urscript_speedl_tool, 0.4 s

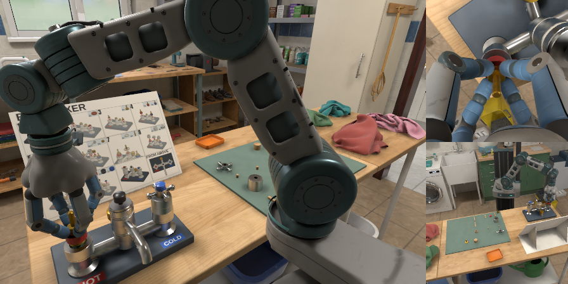R -256 344 378, 0 100 0, 79 0 -61, 17, tips 0 -19 156, 18 0 156, 0 17 157, -18 0 157. Base. Camera 478, 1 41 91, 100 -2 0

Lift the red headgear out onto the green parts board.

speedl(in_tool([0.006, 0.002, -0.124, 0.00, 0.00, 0.02]), a=5)
rq_move(251)
set_thumb([0.000, 0.000, 0.000])
set_index([0.000, 0.000, 0.000])
set_middle([0.000, 0.000, 0.000])
set_ring([0.000, 0.000, 0.000])
set_base([0.000, 0.000, 0.000])
